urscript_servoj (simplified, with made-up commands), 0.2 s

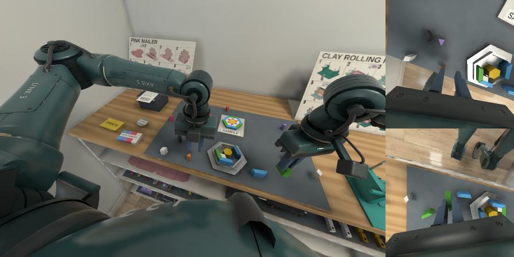R joints 107 47 -101 124 -79 86 -132, 361 -157 98, 0 -1 -100, -47 88 0, 11. L joints 101 37 -97 122 -83 86 94, 354 106 75, -1 2 -100, 17 -98 -2, 25. Torso joints 308. Base. Camera 106 27 418, 67 23 -70, 33 -94 0
right: servoj([1.8742, 0.8127, -1.7555, 2.1585, -1.3763, 1.4955, -2.3090])
right: rq_move(230)
left: servoj([1.7567, 0.6378, -1.6992, 2.1260, -1.4462, 1.4971, 1.6474])
left: rq_move(197)
set_torso([0.308])
set_base([0.000, 0.000, 0.0000])

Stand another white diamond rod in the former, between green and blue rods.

right: servoj([1.8752, 0.7443, -1.7522, 2.1324, -1.3654, 1.4831, -2.1125])
right: rq_move(236)
left: servoj([1.7762, 0.7893, -1.7167, 2.2069, -1.4521, 1.5061, 1.4284])
set_torso([0.307])
